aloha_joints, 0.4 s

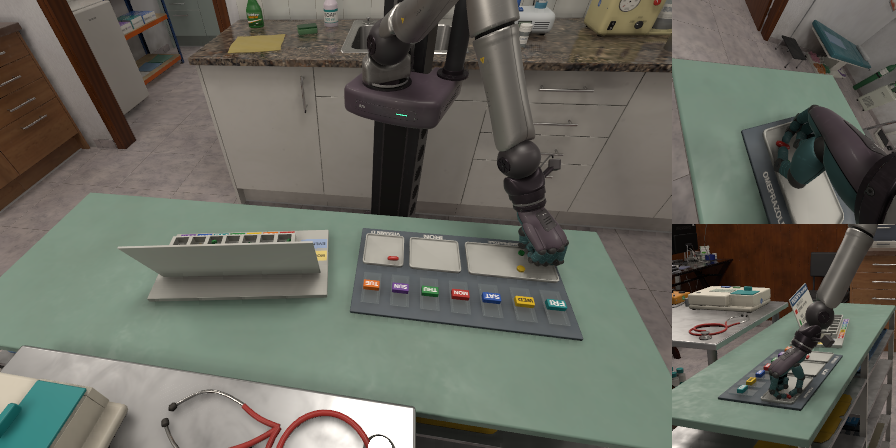R joints -53 55 6 94 2 -4 -10, 352 494 808, -2 -3 -100, 47 88 -4, 0, tips 18 35 106, 19 56 108, 7 44 68, -10 41 61, -21 40 55. Torso joints 706. Base. Camera 988 385 1414, -61 -38 -69, -50 87 -4
[-0.917, 0.968, 0.101, 1.636, 0.040, -0.064, -0.177, 0.00, 0.018, 0.035, 0.106, 0.019, 0.056, 0.108, 0.007, 0.044, 0.068, -0.010, 0.041, 0.061, -0.021, 0.040, 0.055, 0.706, 0.000, 0.000, 0.000]

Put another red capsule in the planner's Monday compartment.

[-0.909, 0.893, 0.102, 1.665, 0.042, -0.018, -0.175, 0.00, 0.018, 0.037, 0.106, 0.019, 0.054, 0.107, 0.007, 0.044, 0.068, -0.010, 0.041, 0.060, -0.021, 0.040, 0.055, 0.706, 0.000, 0.000, 0.000]
